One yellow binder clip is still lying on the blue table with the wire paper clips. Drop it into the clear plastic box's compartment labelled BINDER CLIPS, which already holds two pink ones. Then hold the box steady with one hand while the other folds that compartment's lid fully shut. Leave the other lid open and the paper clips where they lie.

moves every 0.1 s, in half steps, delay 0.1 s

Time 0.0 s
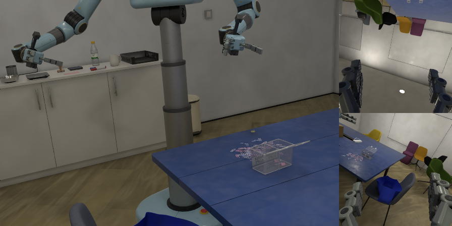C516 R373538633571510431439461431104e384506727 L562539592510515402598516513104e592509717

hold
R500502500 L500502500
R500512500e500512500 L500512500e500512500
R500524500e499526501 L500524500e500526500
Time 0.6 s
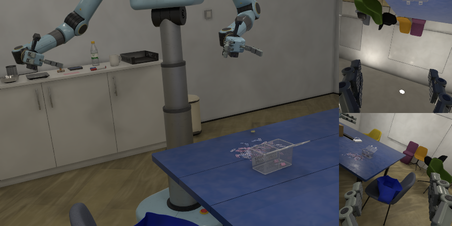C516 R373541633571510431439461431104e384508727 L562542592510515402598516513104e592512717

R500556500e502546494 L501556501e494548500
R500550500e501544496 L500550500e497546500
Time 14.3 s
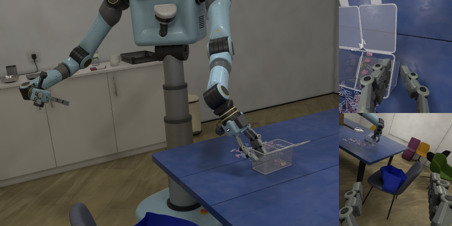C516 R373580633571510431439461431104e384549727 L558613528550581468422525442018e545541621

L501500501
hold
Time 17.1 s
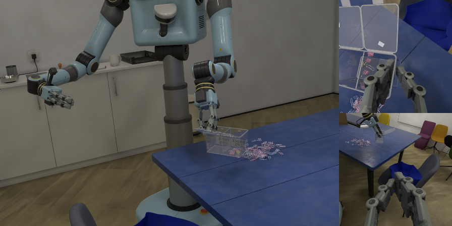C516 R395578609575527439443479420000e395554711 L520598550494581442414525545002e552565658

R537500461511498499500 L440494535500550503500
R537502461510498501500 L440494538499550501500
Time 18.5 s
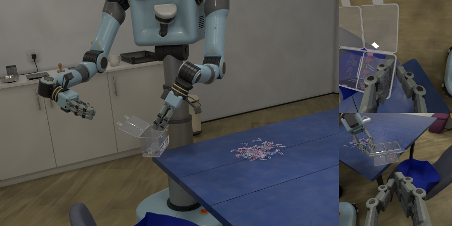C516 R421583582578539452448499414000e411549680 L478600578443581490518524595002e540564658

R509504490 L472508523499528501500
R507504495 L481504515500518500500
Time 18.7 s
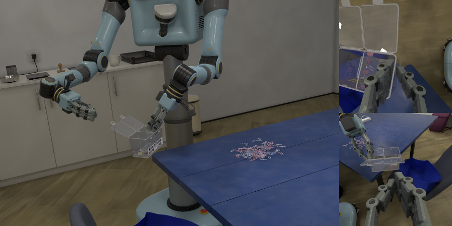C516 R423584580578540452448500414000e412548679 L473602581442581498531525592002e536563656

R504500498 L492500506
L499500501500502500500
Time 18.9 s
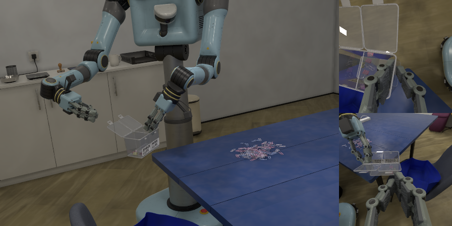C516 R423584579578540452448499415000e412548678 L471602583442581502538525589002e534562656

R500498500501500499500 L501500501
hold
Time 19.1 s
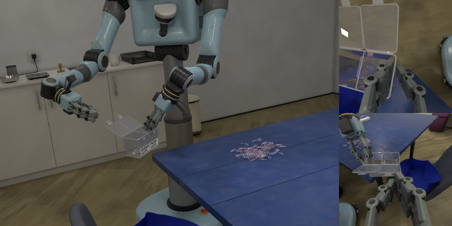C516 R424584579578541452448499415000e412548678 L470603583442581503539525589002e534562655

hold
R501512501502500504500
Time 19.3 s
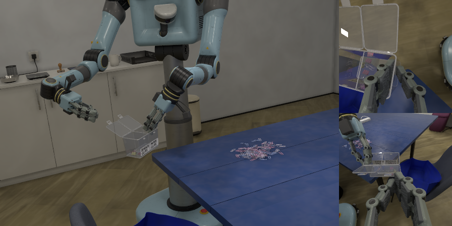C516 R424584579578540453448500415000e412548678 L471603583442581503539525589002e534562655

R504526501503500508500
R511542499505502510500
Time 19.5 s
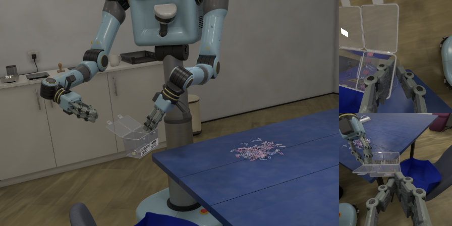C516 R423585579578541453448500415000e412548677 L470603583442581503539525589002e534562655

R515552495506502511500
R523552489508502509500
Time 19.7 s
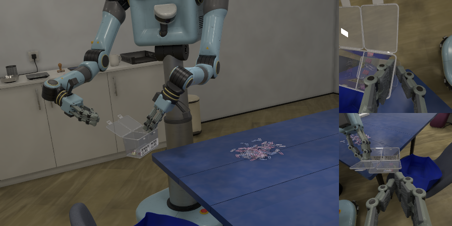C516 R424589579576545453448500415000e413548677 L471603583442581503539525589002e534562655

R531540480505502507500
R537526477
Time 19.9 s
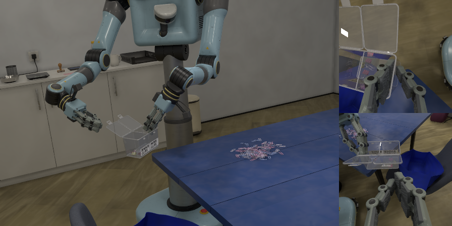C516 R427595578574548454447500415000e415547675 L470603583442581503539525589002e534562655

R536514478
R531494480
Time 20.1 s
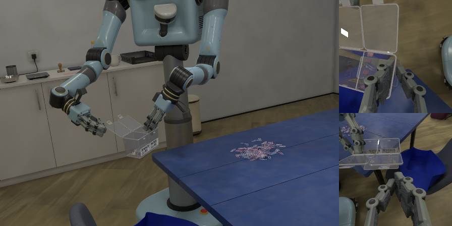C516 R431598575574550454447500415000e417545672 L471603583442581503539525589002e534562655

R527480484
R527464484499500499500
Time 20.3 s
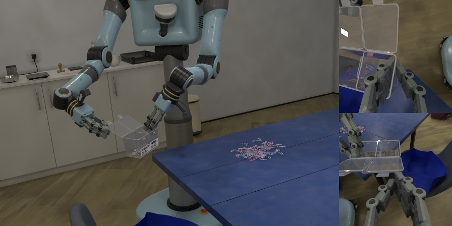C516 R434598573574550454447500415000e418544670 L470603583442581503539525589002e534562655

R533458484497500497500
R544462480496500496500
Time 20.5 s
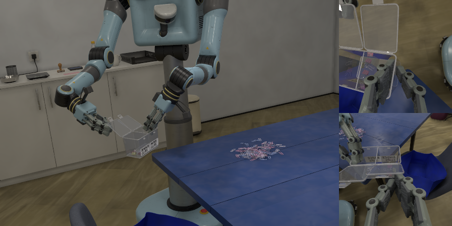C516 R437595572574550454447500415000e420544670 L470603583442581503539525589002e534562655

R554472476497500495500
R559478472
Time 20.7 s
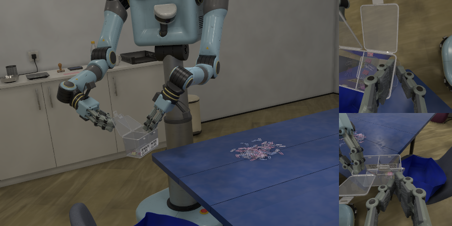C516 R441591570574548453447500415000e423545670 L470603583442581503539525589002e534562655

R562484472498500496500
R564492476
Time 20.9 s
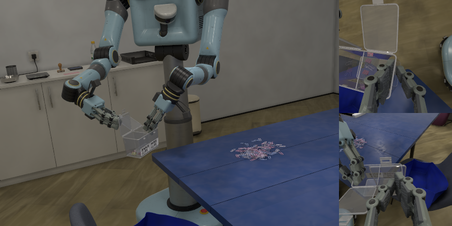C516 R447589566575546453447500415000e426544668 L471603583442581503539525589002e534562655

R560500481497500497500
R553506486
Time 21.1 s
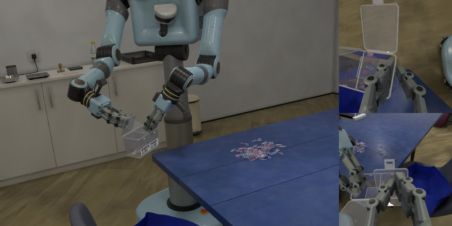C516 R454588564576545453447500415000e429543666 L471603583442581503539525589002e534562655

R546514490
R532516494
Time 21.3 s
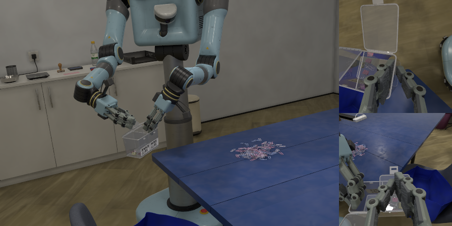C516 R460589562576544453447500415000e432541664 L471603583442581503539525589002e534562655

R521518497
R510516501
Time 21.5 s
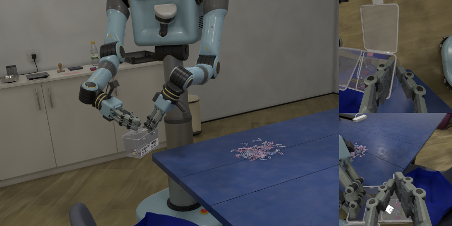C516 R464591561576544453447500415000e434540663 L471603583442581503539525589002e534562655

R504514501
R501510501
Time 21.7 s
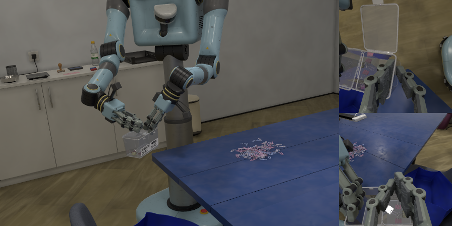C516 R465592561576544452447500415000e434539662 L471603583442581503539525589002e534562655

hold
R500502500
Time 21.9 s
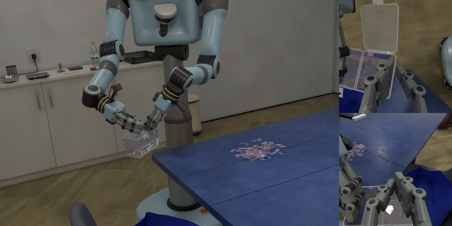C516 R465593561576544453447500415000e433538662 L471603583442581503539524589002e534562655

hold
hold
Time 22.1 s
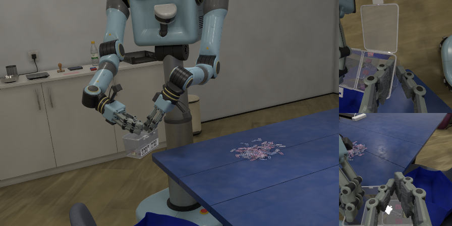C516 R465594561576544452447500415000e433538661 L471603583442581503539524589002e534562655

hold
R500494503
R496488504
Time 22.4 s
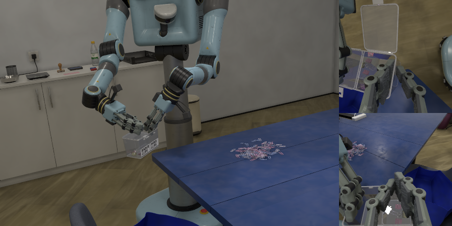C516 R465594561576544452447500415000e433538661 L471603583442581503539524589002e534562655

R491478508
R481470512500500500540 L501498501
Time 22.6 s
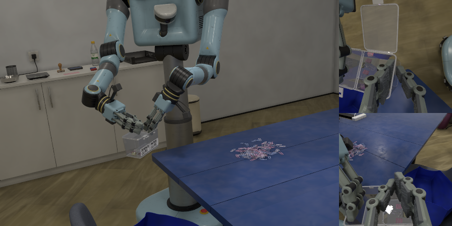C516 R465593561576544452447500415000e434539663 L470603583442581503539525589002e534562655

R469460520500500500540 L505496497500494500500
R458456529500500500540 L514494491500488500500
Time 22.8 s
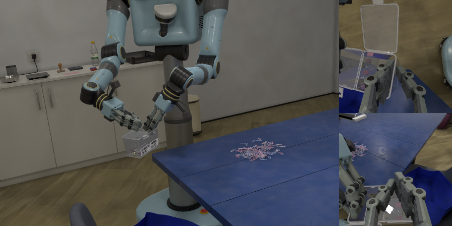C516 R463590562576544452447500415000e434542665 L471602583442581503539525589002e534562655

R450452536499500499540 L526492483500478500500
R446454537499500499540 L537488474499468501500
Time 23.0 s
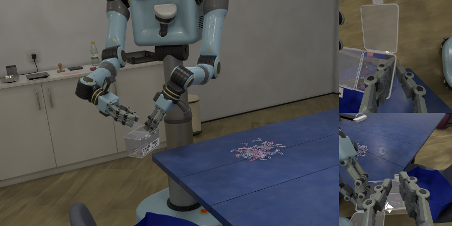C516 R459585565576545452447500415022e434546669 L472602582442581501535524590002e535563656

R448460534501498499535 L546484469497458500500
R456466528501498499500 L553482464499452499500
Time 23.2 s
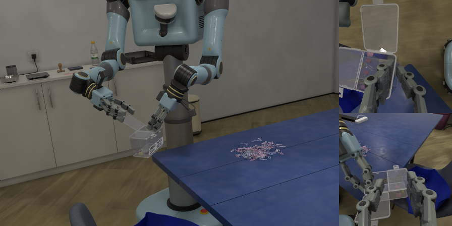C516 R453580569575544452446499416050e432550673 L475601579442581494525525594002e538563657

R469474520 L556482461500450500500
R480484514 L557482460500450500500
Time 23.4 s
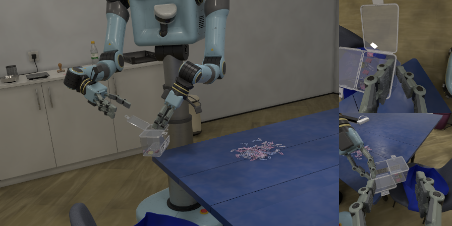C516 R448577572576544452447500415070e429551675 L481599576444581484508525596002e542565659

R492492506 L559486461500450500500
L559490461499450499500
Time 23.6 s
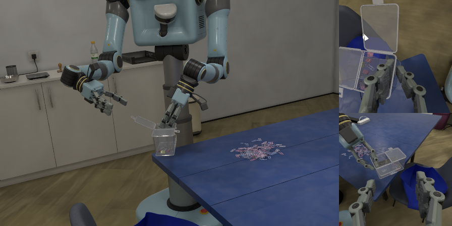C516 R446575574576544452447500415070e428552677 L487597572447581474491525597002e546565660

L559498461499450499500
L557502463499450499500
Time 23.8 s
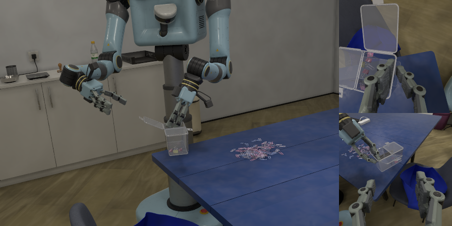C516 R445575574576544452447500415070e427552677 L493596567453581465473525593002e549566661

L557504463500448500500
L560504462500448500500
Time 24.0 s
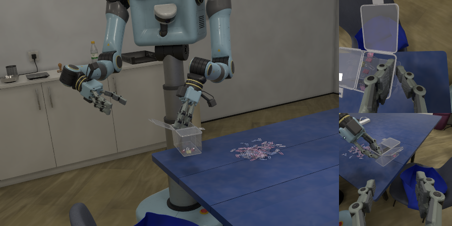C516 R445575574576544452447500415070e427551677 L499596563460581457457525587002e551566661

L560506462500450497500
L559506464500450497500
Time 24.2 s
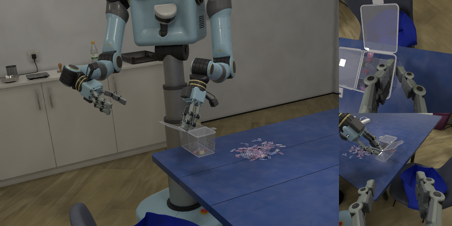C516 R445575574576544452447500415070e427551677 L505597559468581451441524577002e552566661

L559506464499448499500
L559506464499448499500
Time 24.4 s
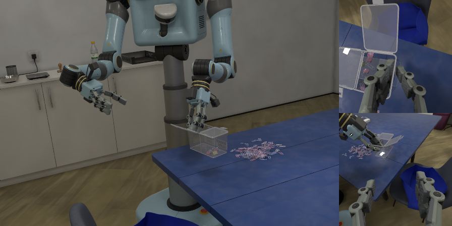C516 R445575574576544452447500415070e427551677 L512598555478581446429524566002e553566660

L562508464499450499500
L562510464501450499500
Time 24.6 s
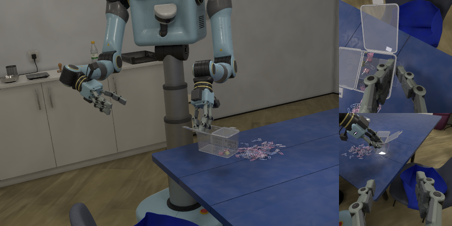C516 R445575574576544452447500415070e427551677 L518598552488581442418524551002e553565659

L560510465501450499500
L559508467500448497500
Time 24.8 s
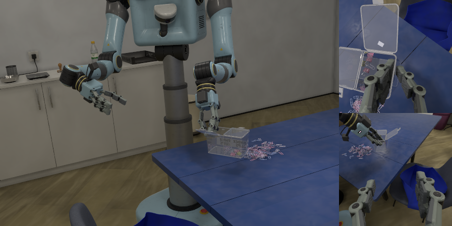C516 R445575574576544452447500415070e427551677 L524599548498581442410524536002e553564656

L559510467500448497500
L559510467500450497500
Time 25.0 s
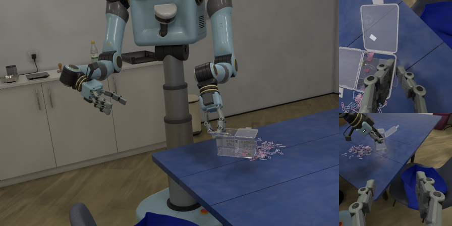C516 R445575574576544452447500415070e427552677 L530600544509581442405524519002e552563652

L559510467500450500500
L560510468500450500500
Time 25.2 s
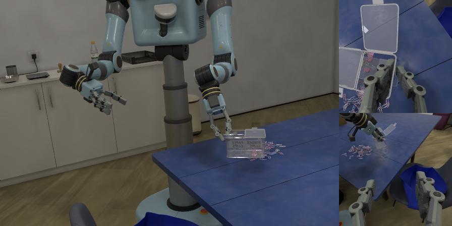C516 R445575574576544452447500415070e427552677 L537602540520581445403525501002e551561648

L559512470501450499500
L555516471500450497500
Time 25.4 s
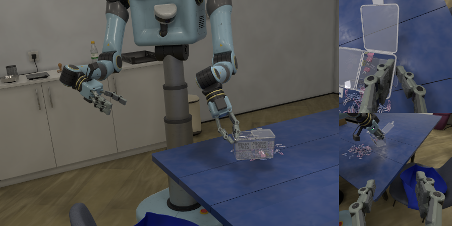C516 R445575574576544452447500415070e427552677 L543603537529581450404524483002e551558642

L551520473500454497500
L547524475500460500500
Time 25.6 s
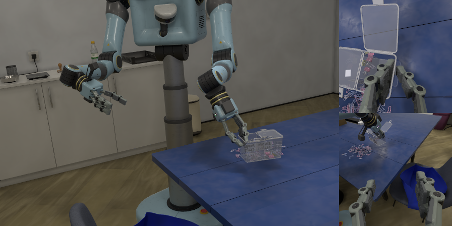C516 R445575574576544452447500415070e427552677 L549605534538581456409524466002e549555636

L539528481500468500500
L529530486500476500500
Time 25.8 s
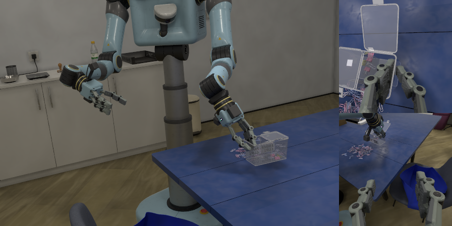C516 R445575574576544452447500415070e427552677 L554607531544581462415524453002e548550630

L515526492500484500500
L508518497500492500500
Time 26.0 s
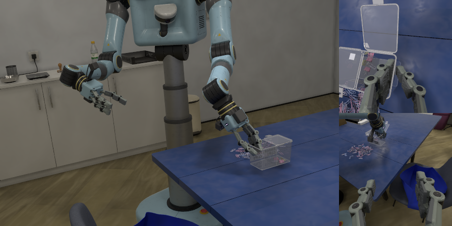C516 R445575574576544452447500415070e427552677 L558611529548581466420524445002e547545624

L501512501500496500500
L500508503
